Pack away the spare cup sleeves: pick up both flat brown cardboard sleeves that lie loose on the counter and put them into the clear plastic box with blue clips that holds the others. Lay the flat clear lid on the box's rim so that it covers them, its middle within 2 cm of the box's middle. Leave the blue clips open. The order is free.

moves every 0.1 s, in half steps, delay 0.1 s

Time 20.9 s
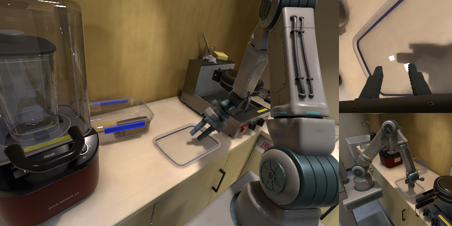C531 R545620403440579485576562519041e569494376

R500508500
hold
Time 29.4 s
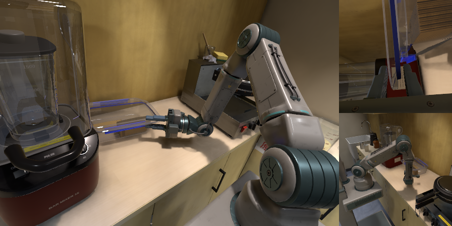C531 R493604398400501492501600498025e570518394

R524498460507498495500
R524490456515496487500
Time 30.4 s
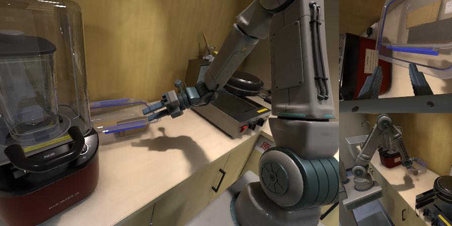C531 R491594393419557489541570558055e561484361

R463508531548482458511
R463508531548484458500
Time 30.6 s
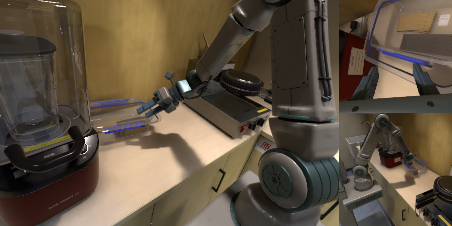C531 R486595397432573496547547575066e557482356

R465506533550484458512
R467506535548482458500
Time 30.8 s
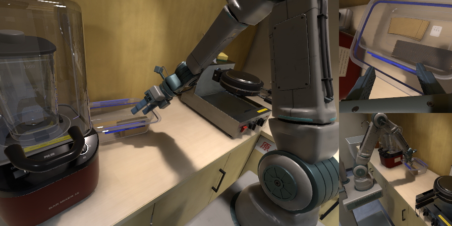C531 R483596400441580504548531582078e553481352

R469506533546484460500
R476516524533490473500
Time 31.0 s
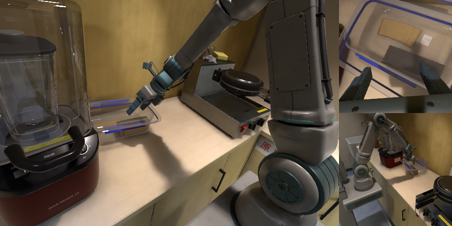C531 R480597403452587514545510589078e547481348

R487528513517494486500
R497532506
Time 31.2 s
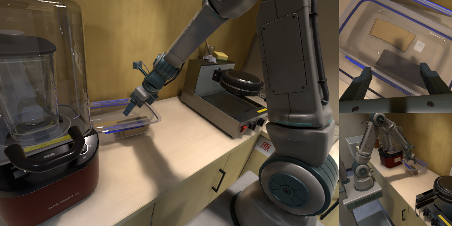C531 R478600405457588520543500590078e543483347

R500526502502500498500
R502514498
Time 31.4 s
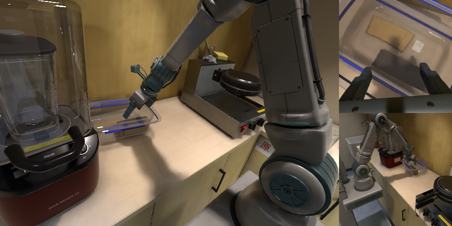C531 R478602405458588521543500590078e542484349

R502506498
hold
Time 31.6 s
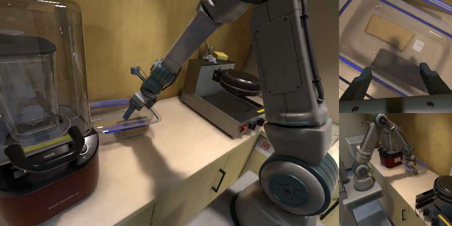C531 R478602405457588520543500590078e542484350

hold
R493502515500500500503
R483502529500498500500
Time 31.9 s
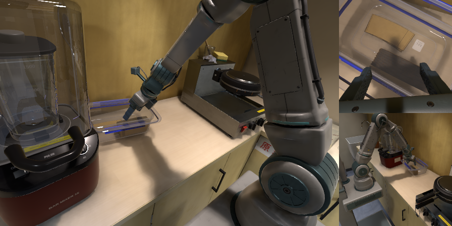C531 R478602405457588520543500590078e541484350

R479502536
R481502534500498498500
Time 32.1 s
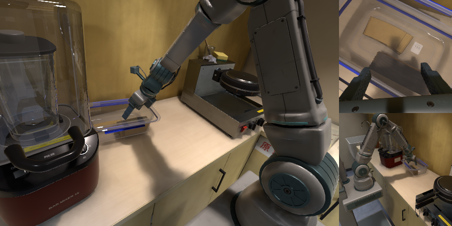C531 R476602409457588520542500591081e539486352

R483502529
R486502521
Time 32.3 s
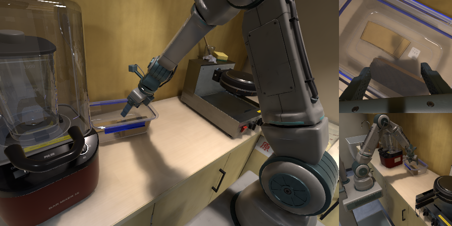C531 R474602412458588520542500591081e537488353

R490502517
R491502515
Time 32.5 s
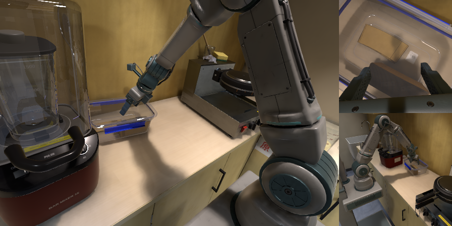C531 R473603414458588519542500591081e536489353

R489504507
R488504497
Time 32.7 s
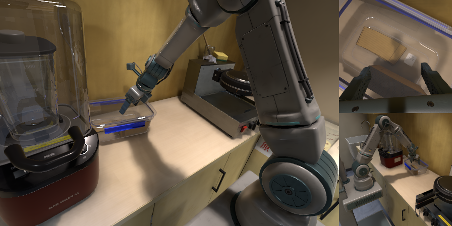C531 R472603416458588520542500591081e535489354

R487504491
R487504493
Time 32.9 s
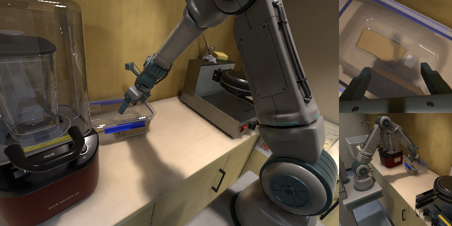C531 R471603415458588520542500591081e534490354

R492504495
hold
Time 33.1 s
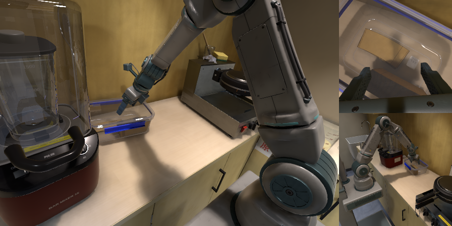C531 R469604414458589520542500591081e534490353

hold
hold
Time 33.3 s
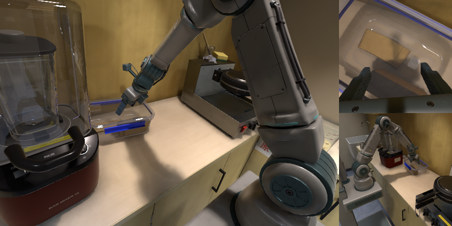C531 R469604414458588520542500591081e534490353

R500472498
R505444494500500500513
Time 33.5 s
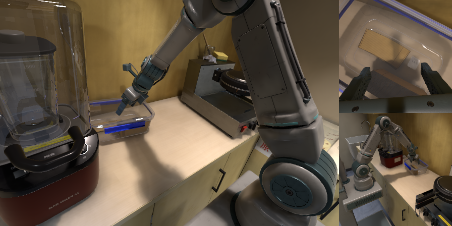C531 R469602414458589520542500591081e534489352

R520424480
R537422467500500500511
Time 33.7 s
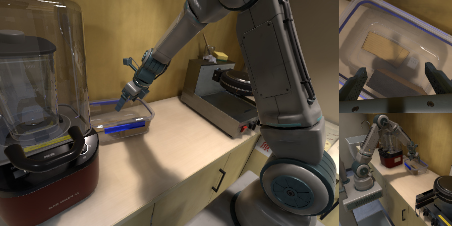C531 R471594412458588520542500591094e537485347

R544426460
R540434459500500500505
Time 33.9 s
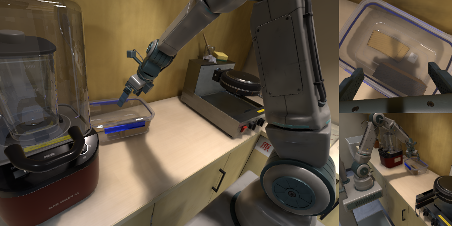C531 R475586408457588520542500591105e543480341

R529452471
R520468482
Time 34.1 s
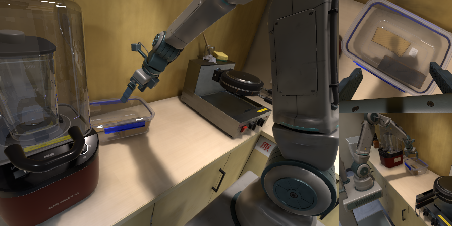C531 R479580405457588520542499591110e547477336

R511486493
R502496496
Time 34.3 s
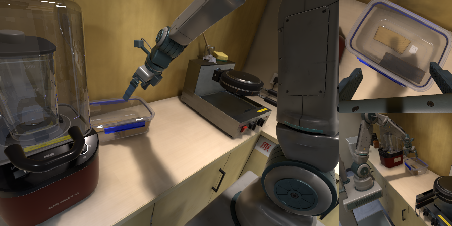C531 R480579404457588520542499591110e549476334

hold
hold
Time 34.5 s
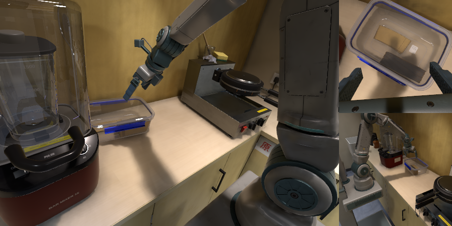C531 R480579404458588520542499591110e549476334

hold
hold
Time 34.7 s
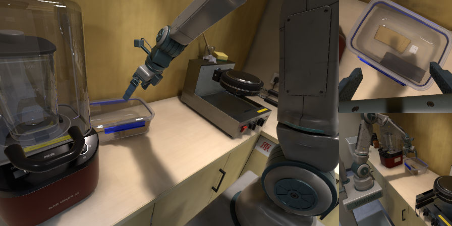C531 R480579404458588520542500591110e549476334

hold
hold
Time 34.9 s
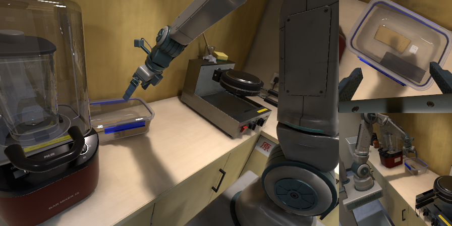C531 R480579404458588520542500591110e549476334

hold
hold
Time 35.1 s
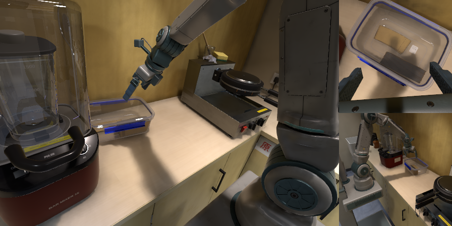C531 R480579404458588520542500591110e549476334

hold
hold
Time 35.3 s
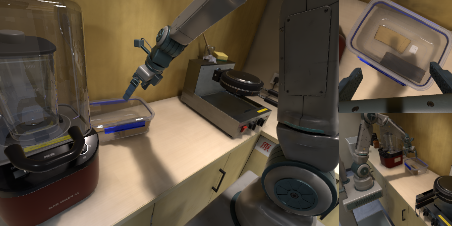C531 R480579404458588520542500591110e549476334

done
